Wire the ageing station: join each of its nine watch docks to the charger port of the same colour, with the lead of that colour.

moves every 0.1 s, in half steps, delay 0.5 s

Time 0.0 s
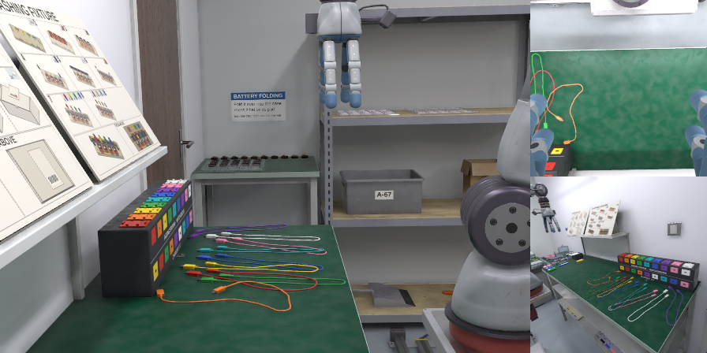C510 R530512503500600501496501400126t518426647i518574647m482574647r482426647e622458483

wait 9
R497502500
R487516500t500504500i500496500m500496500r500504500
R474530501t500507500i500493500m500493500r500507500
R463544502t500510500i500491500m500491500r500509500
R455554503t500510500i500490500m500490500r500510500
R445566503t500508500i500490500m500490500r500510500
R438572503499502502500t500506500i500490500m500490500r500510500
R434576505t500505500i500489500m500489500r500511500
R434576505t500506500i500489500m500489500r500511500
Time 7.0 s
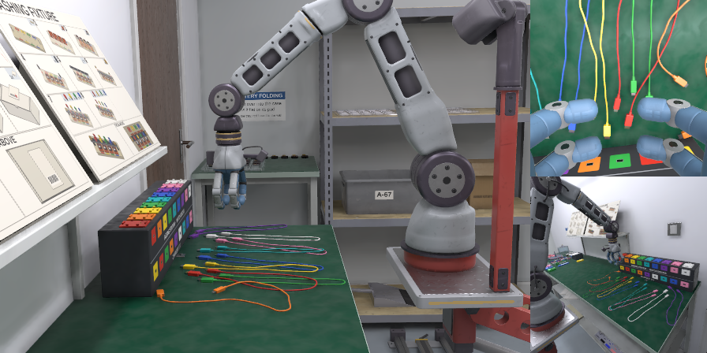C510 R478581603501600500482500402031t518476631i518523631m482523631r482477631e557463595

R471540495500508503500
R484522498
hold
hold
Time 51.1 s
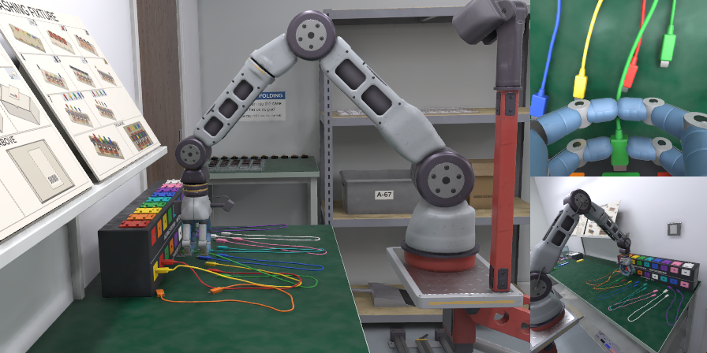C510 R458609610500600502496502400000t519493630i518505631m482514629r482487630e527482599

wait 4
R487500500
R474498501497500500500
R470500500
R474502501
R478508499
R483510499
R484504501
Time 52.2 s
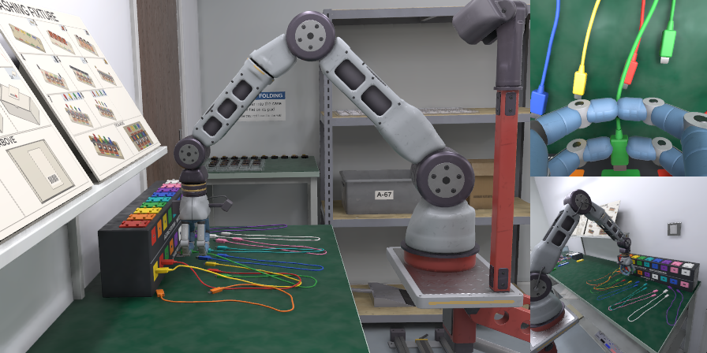C510 R457609610500600502496502400000t519493630i518505631m482514629r482487630e527483599

R487496500
R484496501
R482498501
R480498500
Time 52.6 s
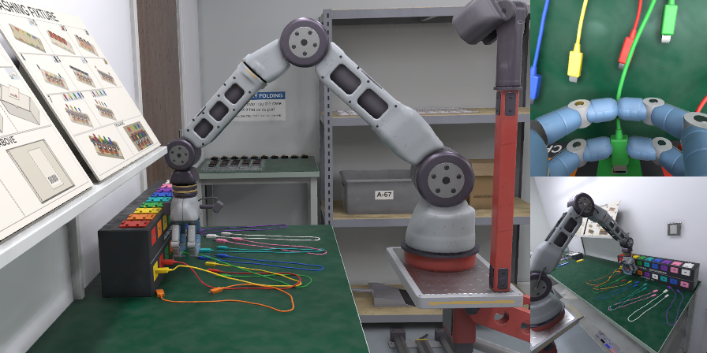C510 R451610610500600501496501400000t519493630i518505631m482514629r482487630e523486600

R480498500
R484498501
hold
hold
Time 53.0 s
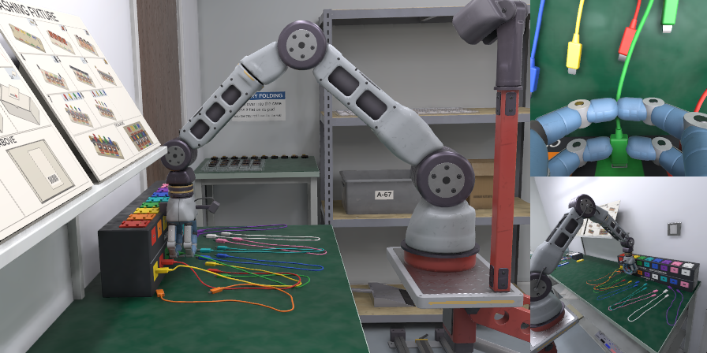C510 R450610610500600501496501400000t519493630i518505631m482514629r482487630e522487600

R493498500t500515488i500475478m500477484r500524483
R498498499t500505494i500489489m500487492r500513492
Rt500492499i500508497m500501499r500499499
R500498500t500488501i500515499m500507501r500494501
Rt499487502i500517501m500508501r500493501
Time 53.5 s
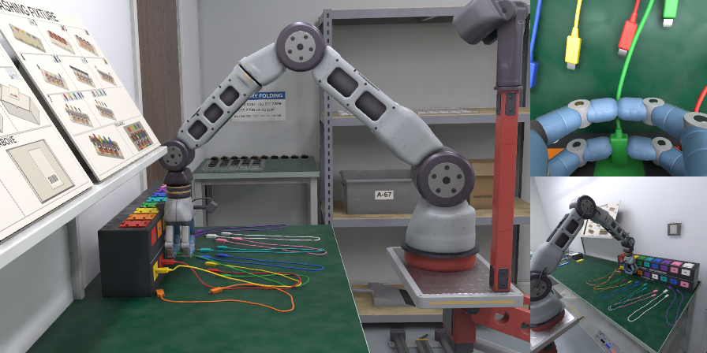C510 R448610610500600501496501400000t519493630i518505631m482514629r482487630e521488600

Rt499493501i500510502r500493501
R500500500i500503501m500502501r500497501
R501498498t500501500r500500501
R507486498m500499500r500501500
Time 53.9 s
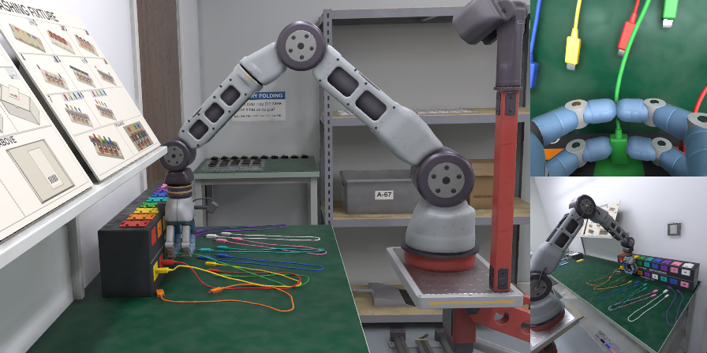C510 R448610610500600501496501400003t519489628i518508628m482514629r482485630e522488600

R514472491
R524468475
R529474455
R535482431500498500500
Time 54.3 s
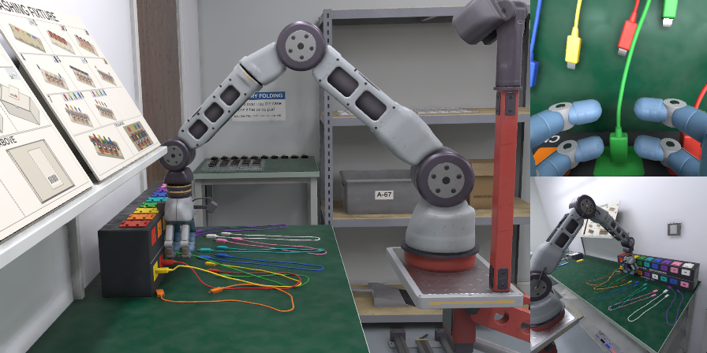C510 R448610610500600501496501400025t518479630i518520631m482521631r482479631e522488600

R537492412498494499500
R538498403498492499500
R538500401500492500500
R538498401500492500500
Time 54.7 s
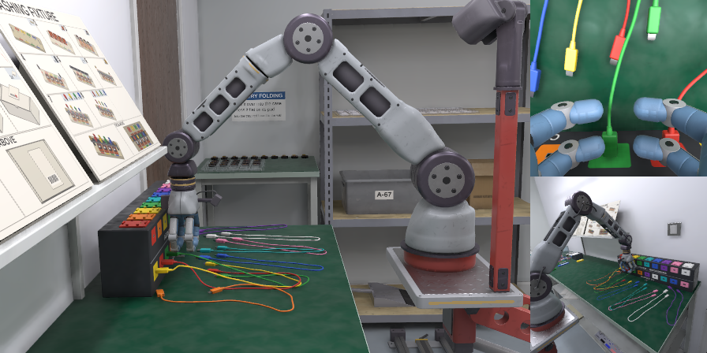C510 R452604606500600501496501400024t518480630i518520631m482520631r482480631e525484598

R538500403498492499500
R535500411498492499500
R529500422498492499500
R524502438
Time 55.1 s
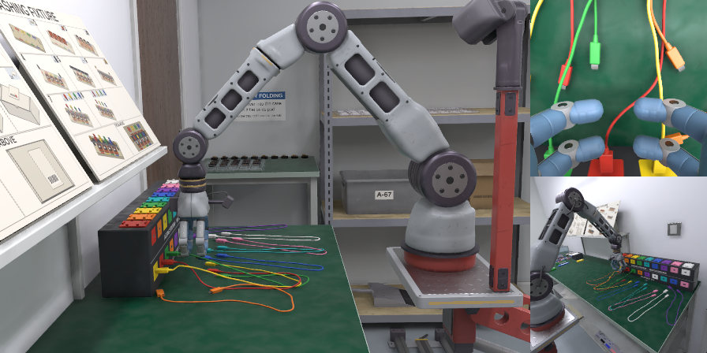C510 R460603587500600501500501400024t518480630i518520631m482520631r482480631e531479590

R519500452
R511500473
R503500492500498500500
hold
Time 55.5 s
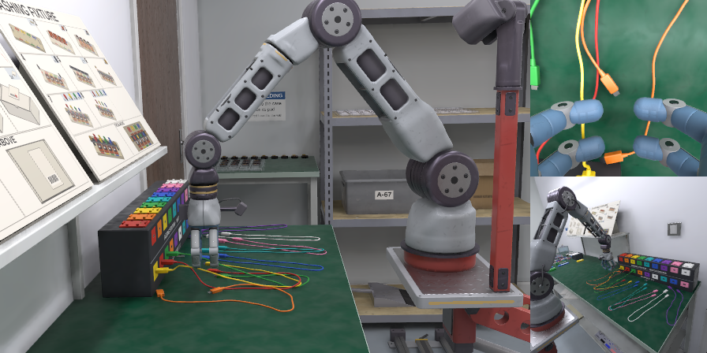C510 R467602567500600501506501400024t518480630i518520631m482520631r482480631e535476580

R500500500
hold
hold
R487514498500504500500t500503500i500496500m500497500r500504500
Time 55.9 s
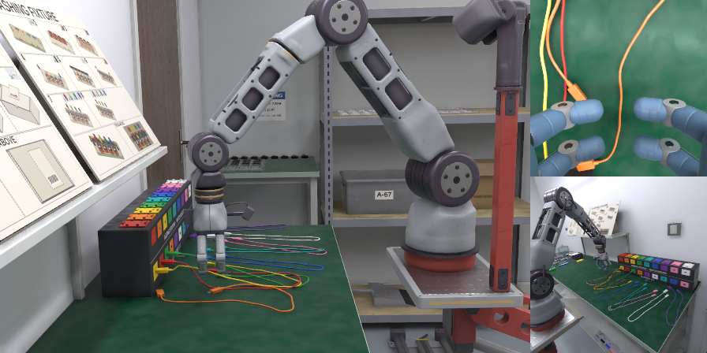C510 R470603559500600500508500400024t518480630i518520631m482520631r482480631e537475575

R474532495500510500500t500501499i500496498m500496498r500504498
R472550494500512500500t500506497i500489495m500489495r500512495
R481558495500512500500t500501500i500499500m500499500r500501500
R490556497t500502500i500496499m500496499r500504499
R497546500t500499502i500504503m500504503r500496503
R502530501r500497502
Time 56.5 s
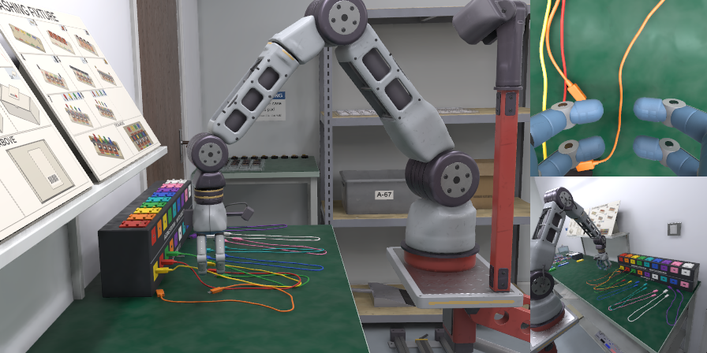C510 R469604558500600500507500400022t518481630i518519631m482519630r482480631e536476574

R500520500t500501501i500500502m500501502r500500502
R500512500t500504500i500496500m500496500r500505500
R500508500t500506500i500495500m500495500
R500506500i500495500m500495500r500505500
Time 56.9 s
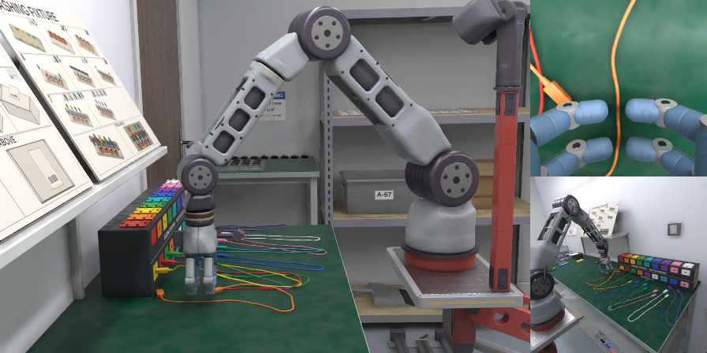C510 R465615558501600500500500400013t518484629i518514629m482514629r482487629e528484572

Rt500503500i500495500m500495500r500505500
Rt500503500i500495500m500495500r500505500
Rt500503500i500495500m500495500r500505500
Rt500503501i500496501m500496501r500504501
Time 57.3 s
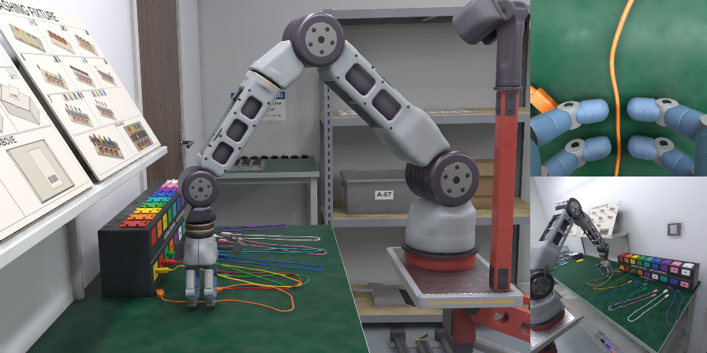C510 R465620558500600500500500400012t518486630i518514631m482515630r482486631e525486572

Rt500504501i500496501m500496501r500504501
Rt500504500i500495500m500495500r500505500
R503508500t500505499i500494499m500494499r500506499
R512504497500502500500t500501499i500498499m500493499r500506499
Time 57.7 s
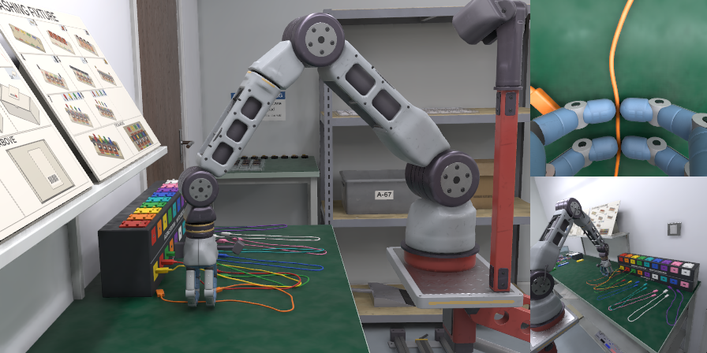C510 R465620558500600500500500400002t518491630i518509630m482509630r482492630e525486572

R528500493500504500500t500508494i500488492m500488492r500512492
R546498489500508500500t500515488i500478483m500478482r500522482
R557498488500512500500t500520483i500471474m500471473r500529473
R566496485500516500500i500472475
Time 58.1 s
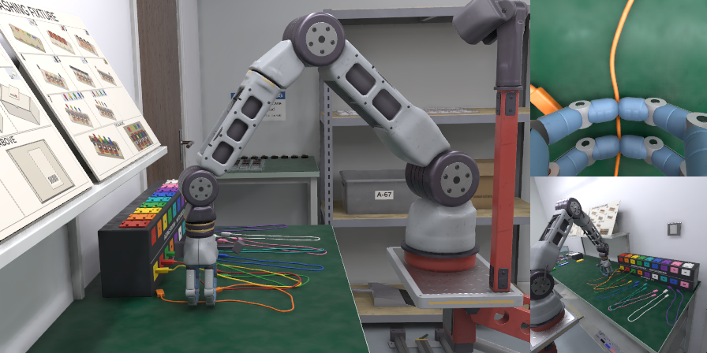C510 R465620558500600500500500400000t518493632i518507632m482507632r482494632e525486572

R576498482500518497500m500472474r500529474
R573500483500516497500
R565502484500514500500
R552500487500510500500
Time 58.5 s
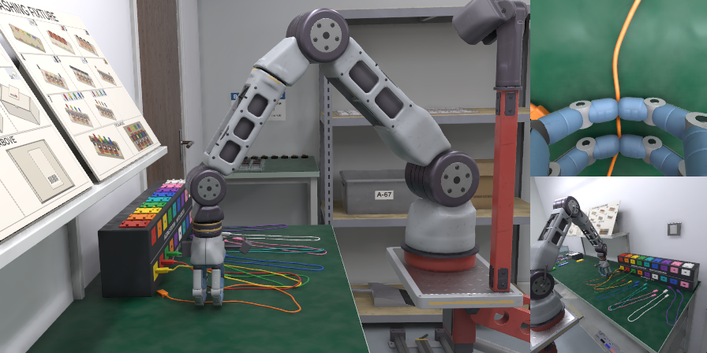C510 R470619556500600500497500400000t518494631i518506632m482506632r482494632e528483571

R539500492t501519484i500472476m500472475r500528475
R521500496t501511489i500481484m500481483r500519483
R507498498t500496496i500501495m500500494r500500494
Rt500484499i500516499m500515498r500485498
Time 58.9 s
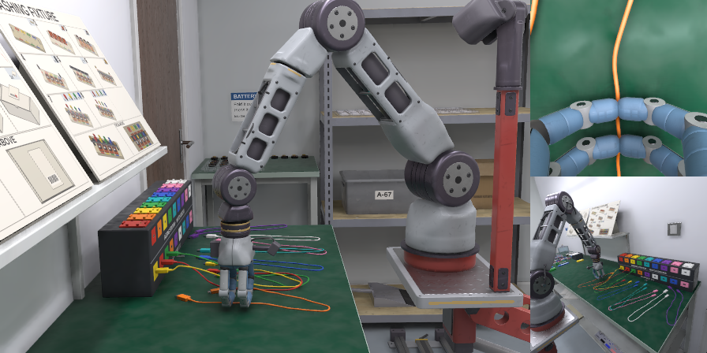C510 R485619553500600500485500401000t518494631i518506631m482506632r482494632e535478569

Rt500483501i500519500m500518500r500482500
Ri500516502r500484502
Rt500496501i500507501m500507501r500493501
hold
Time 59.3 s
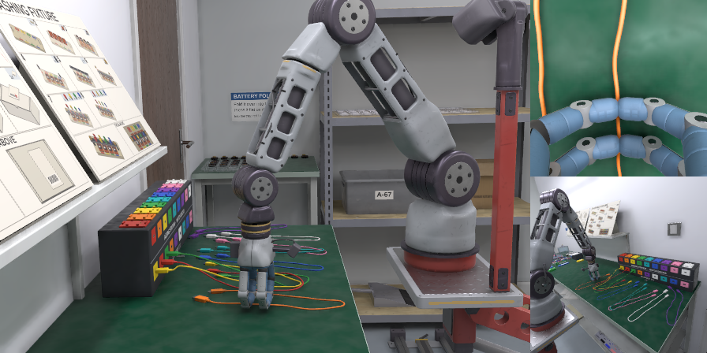C510 R494619550500600500480500402000t518494631i518506631m482506632r482494632e539475567

hold
R500480500
R497460500
R485444504500502500500
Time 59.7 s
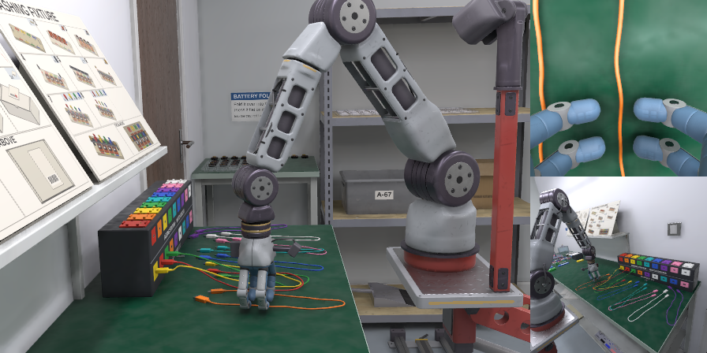C510 R494619550500600500480500402029t518477631i518522630m482522630r482478630e540475567

R470444507500506500500
R446454514500508500500
R424470520500508500500
R420488522500508500500
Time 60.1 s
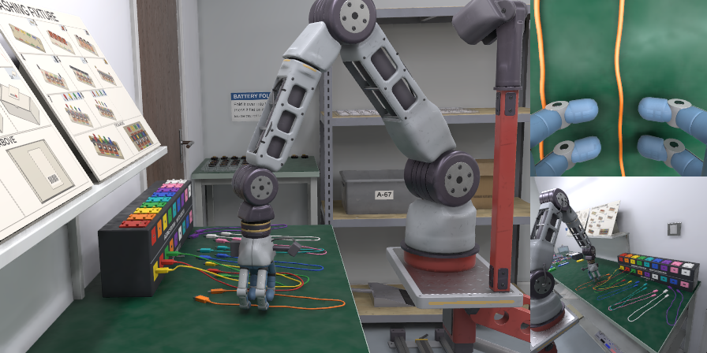C510 R494618550500600500480500402032t518476631i518524631m482524630r482476630e541475568

R427496520500508500500
R439500517500506500500
R455500513
R474502508
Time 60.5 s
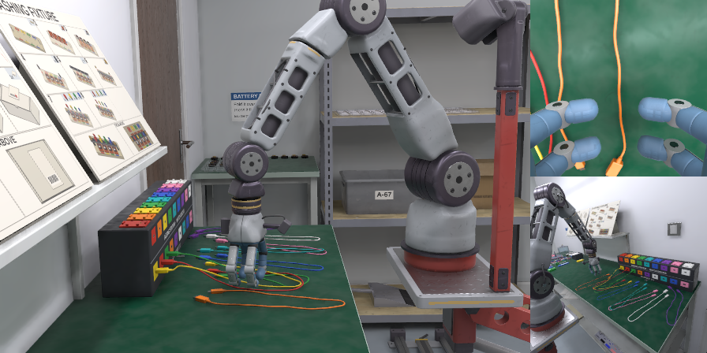C510 R487606552500600500477500403032t518476631i518524631m482524630r482476630e545471571

hold
hold
hold
R501500498500502500500
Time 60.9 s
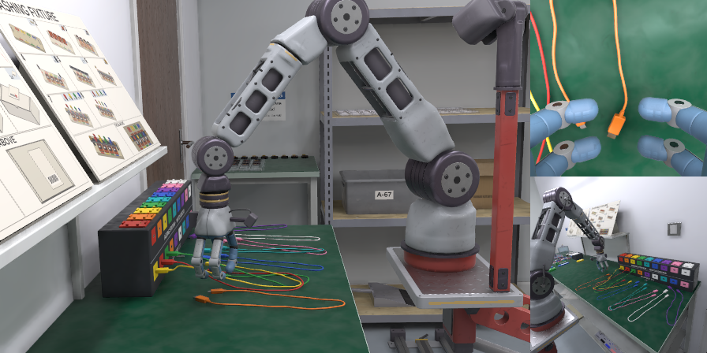C510 R472604557501600500472500404032t518476631i518524631m482524630r482476630e537476574

R501500498500504500500t500502499i500498500m500498500r500502500
R501510496500514500500t500503499i500497499m500497499r500503499
R502520491500526500500t500505498i500494498m500494498r500506498
R503528490500532500500t500499500i500499500m500499500r500501500
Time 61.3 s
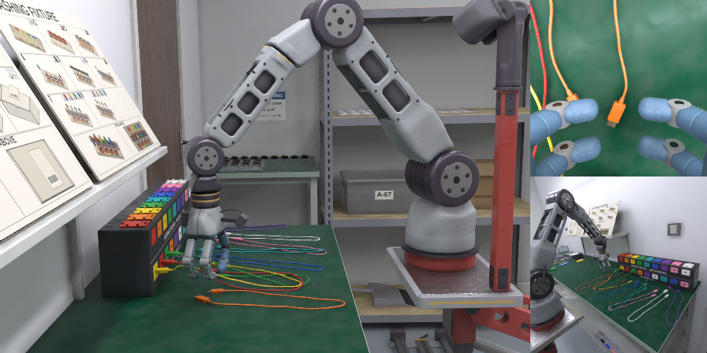C510 R468605558500600500471500404032t518476631i518524631m482524630r482476630e535477574

R505528494500534500500t500499501m500501501r500499501
R502528497500534500500
R500528497500532500500
R500532500500520500500
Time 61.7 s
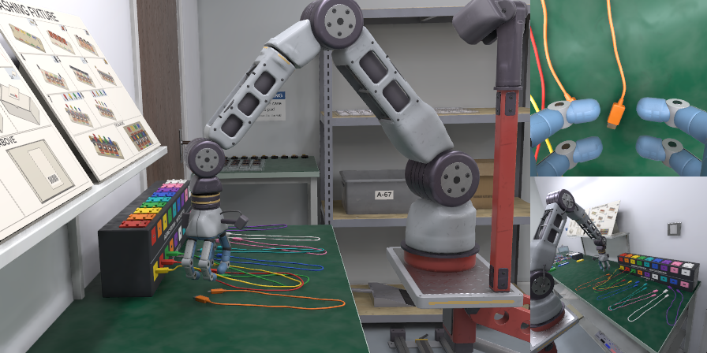C510 R469606557500600500464500407027t518479630i518522630m482522630r482478630e535477574

R500534500
R500530500498500499500
R500526500498500496500t500502500i500499500m500498500r500502500
R499516502497500498500t500506500i500495500m500495500r500505500
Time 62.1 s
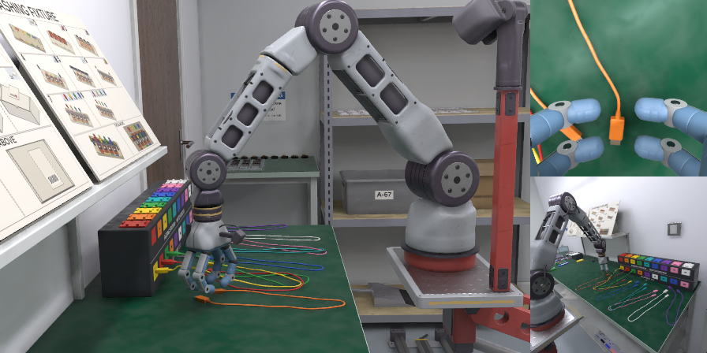C510 R469612555500600500442500418027t518478631i518521630m482521630r482479630e532480572

R500510500
R500506500i500495500m500495500r500505500
R500508500t500502500i500495501m500495501r500504501
Rt500502500r500504501
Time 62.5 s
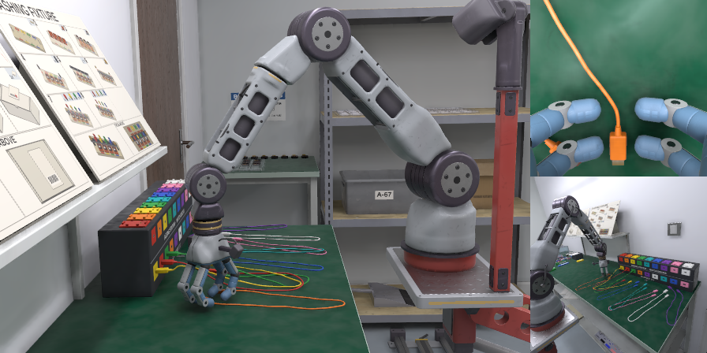C510 R469619555501600499438500422027t518479631i518521630m482521630r482479630e528484571

Rt500503500i500495500m500496501r500504501
Rt500503500i500494500m500495501r500505501
Rt500504500m500495500
Rt500504500i500495500m500500499r500499500
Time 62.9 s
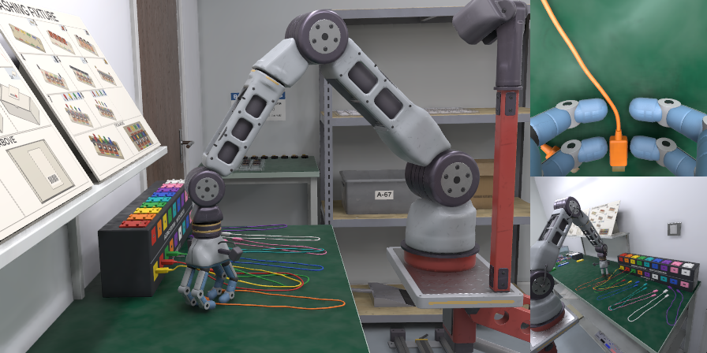C510 R469620555502600498438500422016t518484631i518516630m482517630r482483630e527485571

Rt500504500i500494500m500501500r500499500
Rt500504500i500494500
Ri500495500
Rt500504500i500494500
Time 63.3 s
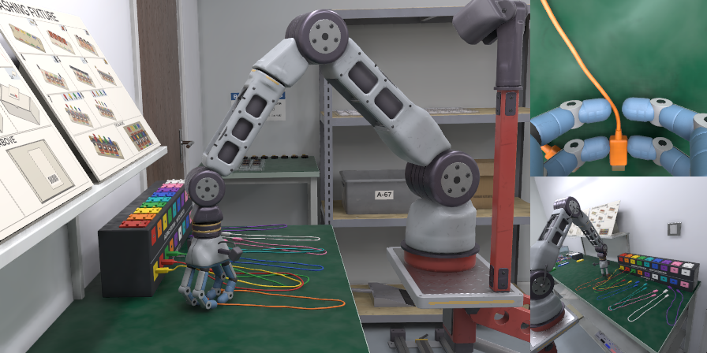C510 R469620555501600499438500422007t518487631i518510631m482514631r482485631e527485571

Rt500504499i500494499
Rt500500499i500498499
Rt500507495i500488492m500489494r500511495
Rt500514490i500478484m500479487r500521488
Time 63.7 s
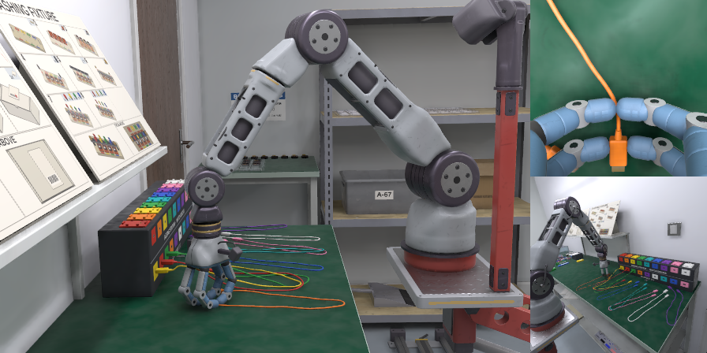C510 R469620555501600498438499422000t518491631i518506631m482514630r482484630e527485571

Rt500518486i500472476m500474481r500527482
Rr500526482
hold
Ri500473477
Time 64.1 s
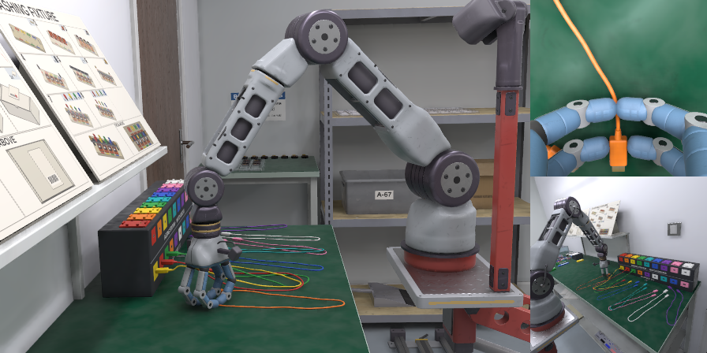C510 R469620555502600498438499422000t518491631i518506631m482515630r482484630e527485571

hold
R502502501
R502486501
R502464501
R501442506500498500500i500473477
R498432516500496500500t500518486
R494448551500486500500m500474482
R489472587502474501500
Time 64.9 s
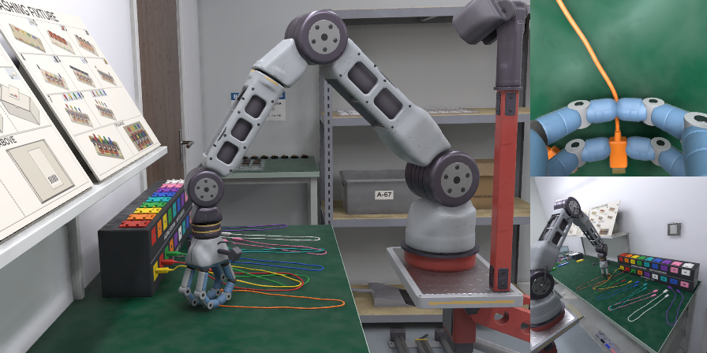C510 R469620555502600498437500422000t519493630i518505630m482513629r482486629e527485571

R486490608502470501500
R486494610502470501500i500472476m500474481
R486498610502468501500
R486498610502468501500
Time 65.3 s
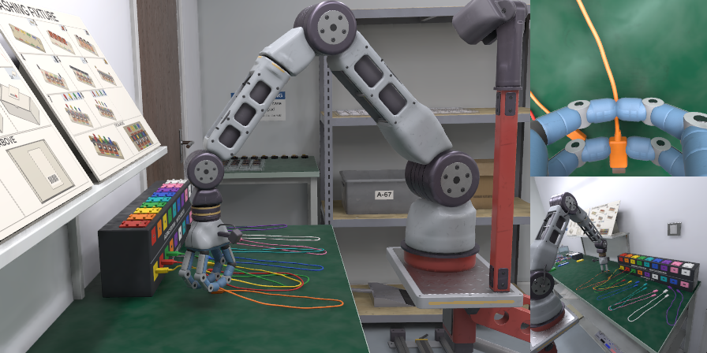C510 R469609557502600498439500421000t519493630i518505631m482513629r482486629e532479574

R486498610502468501500
R486498610502468501500
R486498610502470501500
R487500606502472501500
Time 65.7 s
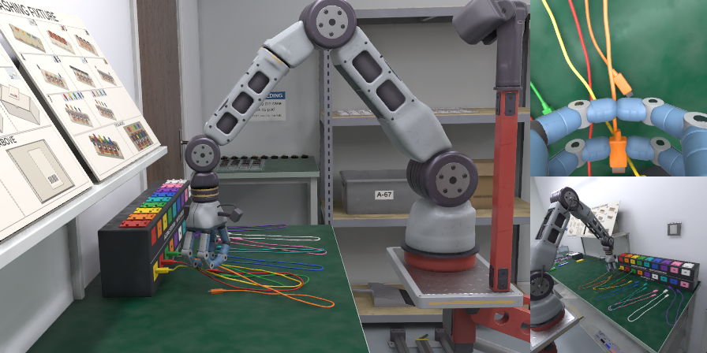C510 R467605578501600499456500410000t519493630i518505631m482513630r482485630e533477584

R487504593502478501500
R485510576502484501500
R481520548
R480528523
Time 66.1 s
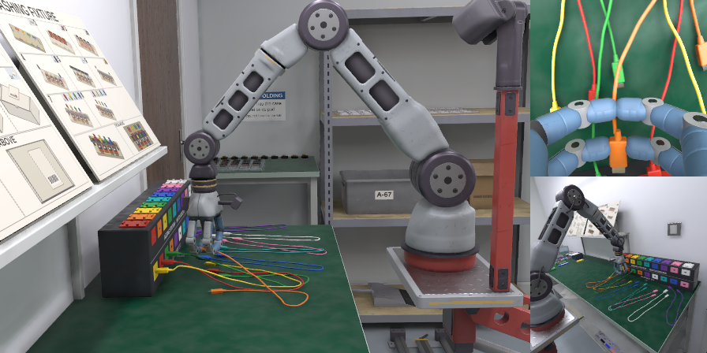C510 R464605602501600499479500402000t519493631i518505631m482513630r482485630e532478596

R488520506
hold
hold
hold
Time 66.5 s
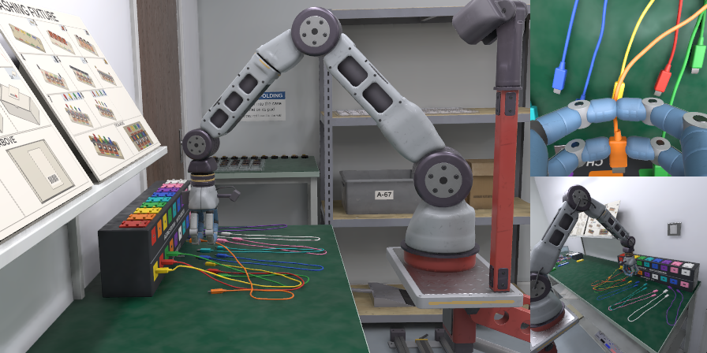C510 R462606622500600500495500400000t519493631i518505631m482513630r482485630e530481606

hold
hold
R484500501
R472498501500498500500
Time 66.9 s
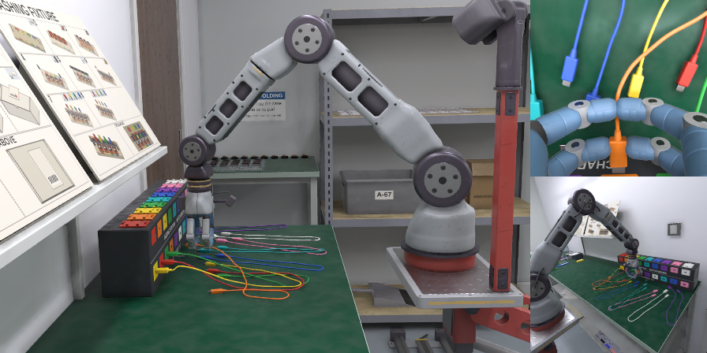C510 R459610625500600500496500400000t519493631i518505631m482513630r482485629e527484608

R472502501
R477504500
R479508501
R483508499
R486502499
R486496499
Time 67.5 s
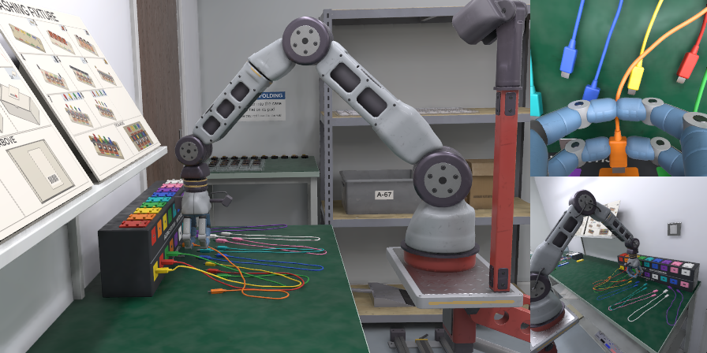C510 R456609625500600500497500400000t519493631i518505631m482513630r482485629e526485608

R483496499r500527481
R480496500
R477498500
R480498500r500526483
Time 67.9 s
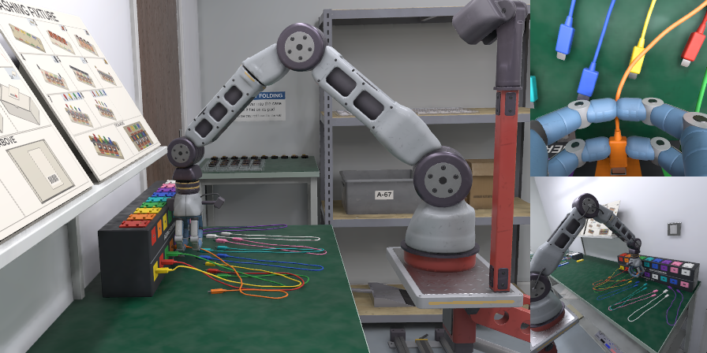C510 R452611626500600500497500400000t519493631i518505631m482512630r482485629e523488608

R481498498
hold
hold
R490496500t500516487i500476479m500478485r500523486
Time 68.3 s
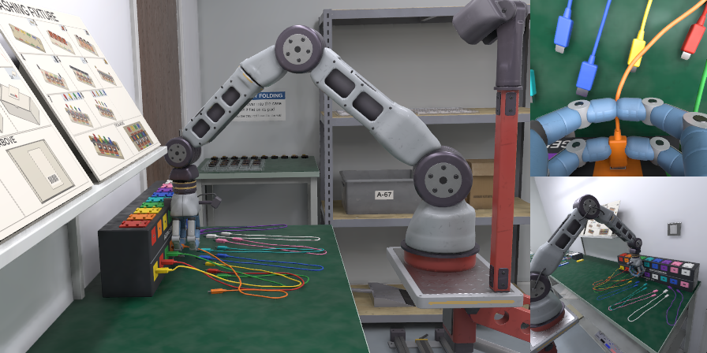C510 R450610626501600500497500400000t519493631i518505631m482512629r482487629e522489608

R498496499t500504494i500491490m500490494r500511494
R498498499t500490499i500511498m500506500r500496500
Rt500484502i500519500m500512502r500491502
Rt500484503i500521502m500513502r500490502
Rt500492501i500512501m500508501r500492501
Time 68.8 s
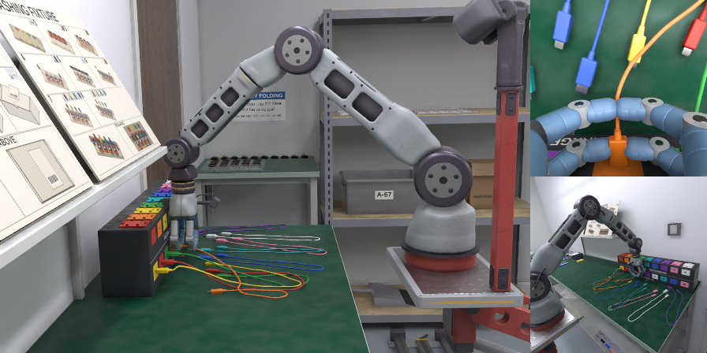C510 R449611626500600500496500400000t519493631i518504631m482511628r482486628e521490608

Ri500504500m500503500r500497500
R502498501t500501499
R506486502m500499500r500501500
R514474505
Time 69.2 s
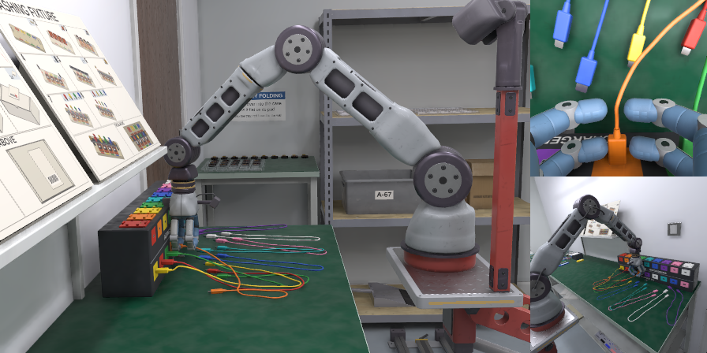C510 R449610625500600500497500400020t519480631i518516630m482519630r482481630e522489608

R523470523
R529474542500504500500
R531484561500516500500
R533492575500526500500
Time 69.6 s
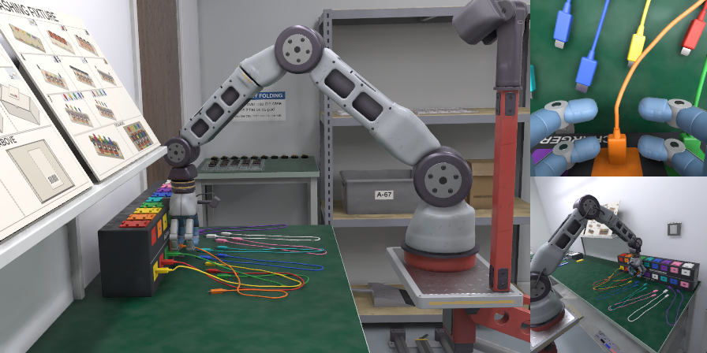C510 R449610626500600500497500400032t519476631i518524630m482524630r482476630e522489608

R533500585500532500500
R535502587500534500500
R535502587500536500500
R533502585501536498500
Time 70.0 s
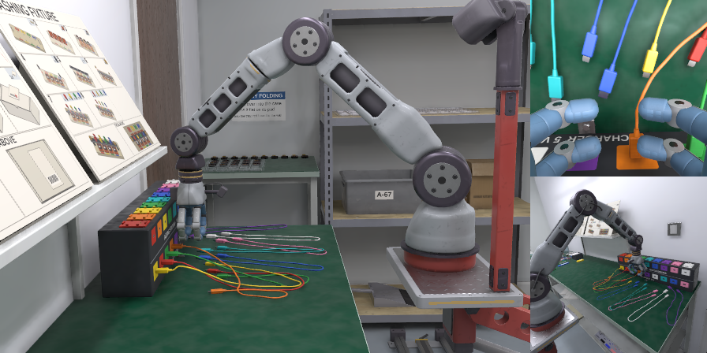C510 R454604632500600500494500400031t519477631i518524630m482523630r482476630e526485610

R529502580501532498500
R527502571500528500500
R524502558500520500500
R519502545500510500500
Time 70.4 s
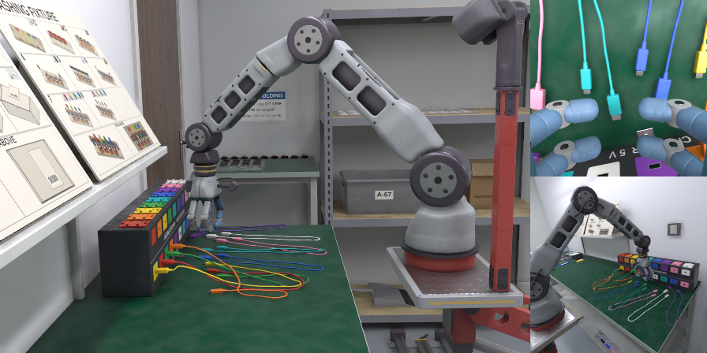C510 R462604650500600500471500404031t519477631i518524630m482523630r482476630e530484618

R509500524500504500500
hold
hold
R500500500
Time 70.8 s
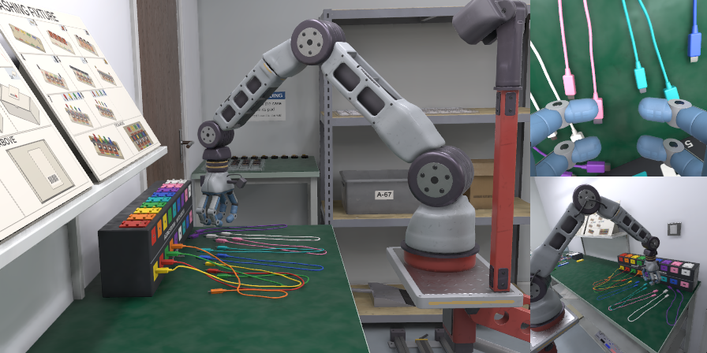C510 R469604666500600500450500414031t519477631i518524630m482523630r482476630e534485627

R502502501t500501500i500499500m500499500r500502500
R508514496500504500500t500501499i500498499m500498499r500502499
R516528492500508500500t500504498i500493497m500493497r500507497
R517540491501510498500t499500500i500499500m500499500r500501500
R512546494500510500500t500503499i500496499m500496499r500505499
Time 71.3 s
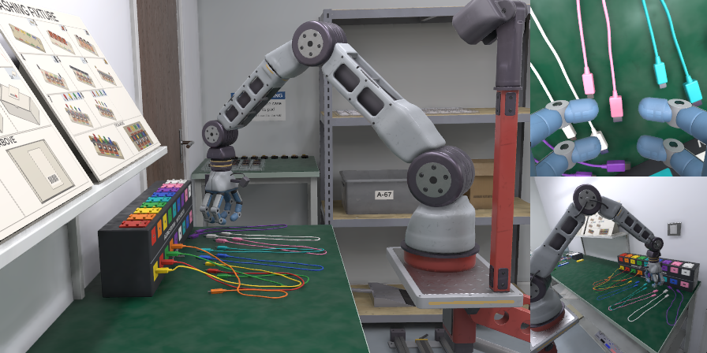C510 R470604670500600500447500415031t519477631i518524630m482523630r482476630e535485630

R505546496500506500500t500499501i500502502m500503502r500497502
R503538500
R500530497506500495500
R500524497512500491500t500502500i500499500m500498500r500502500
